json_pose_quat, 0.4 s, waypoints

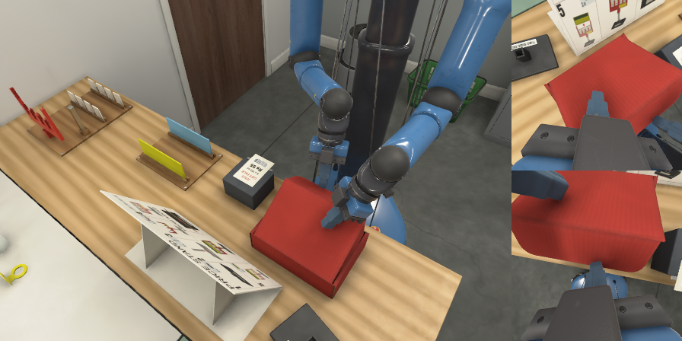R 417 -59 137, 37 3 -93, 7 -100 0, 0. L 552 -12 154, 25 -43 -87, -87 -49 0, 0. Base. Camera 1035 41 905, -59 -29 -76, -37 93 -7
{"right": {"position": [0.417, -0.059, 0.137], "rotation": [0.007, -0.981, -0.037, -0.190], "gripper": 0.000}, "left": {"position": [0.552, -0.012, 0.154], "rotation": [0.129, 0.835, -0.487, 0.222], "gripper": 0.000}, "base": [0.000, 0.000, 0.000]}

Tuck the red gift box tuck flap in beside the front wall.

{"right": {"position": [0.447, -0.068, 0.118], "rotation": [0.007, -0.981, -0.036, -0.191]}}
